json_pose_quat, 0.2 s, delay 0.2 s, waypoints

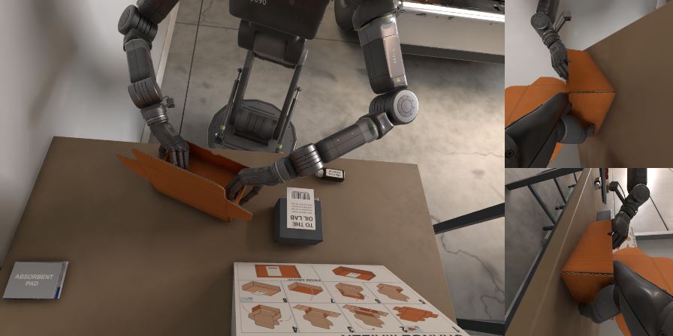R 563 -139 824, 71 2 -71, 8 99 10, 29, tips 15 24 125, 21 68 125, 4 69 125, -13 69 122, -27 70 109. L 586 88 830, 68 -12 -72, 9 99 -8, 7, tips 17 -45 124, 21 -66 124, 4 -67 125, -12 -68 122, -28 -68 110. Base. Camera 823 119 1570, -42 -4 -90, -31 95 10
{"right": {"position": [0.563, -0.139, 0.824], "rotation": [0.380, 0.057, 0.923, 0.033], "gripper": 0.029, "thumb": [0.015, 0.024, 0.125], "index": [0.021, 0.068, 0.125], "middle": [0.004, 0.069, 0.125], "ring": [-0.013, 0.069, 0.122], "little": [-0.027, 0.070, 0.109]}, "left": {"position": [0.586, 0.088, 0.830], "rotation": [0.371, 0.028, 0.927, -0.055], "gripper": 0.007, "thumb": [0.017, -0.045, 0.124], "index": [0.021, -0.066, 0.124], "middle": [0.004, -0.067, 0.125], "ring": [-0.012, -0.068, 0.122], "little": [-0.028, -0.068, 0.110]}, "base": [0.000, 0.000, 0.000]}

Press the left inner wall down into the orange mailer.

{"right": {"rotation": [0.383, 0.054, 0.922, 0.034], "gripper": 0.028, "thumb": [0.014, 0.028, 0.124], "index": [0.021, 0.071, 0.125], "middle": [0.004, 0.070, 0.125], "ring": [-0.013, 0.071, 0.122], "little": [-0.027, 0.073, 0.109]}, "left": {"position": [0.588, 0.088, 0.826], "rotation": [0.379, 0.032, 0.923, -0.051], "gripper": 0.011, "thumb": [0.017, -0.042, 0.124], "index": [0.021, -0.069, 0.125], "middle": [0.004, -0.069, 0.125], "ring": [-0.012, -0.070, 0.122], "little": [-0.027, -0.071, 0.110]}, "base": [0.000, 0.000, -0.001]}
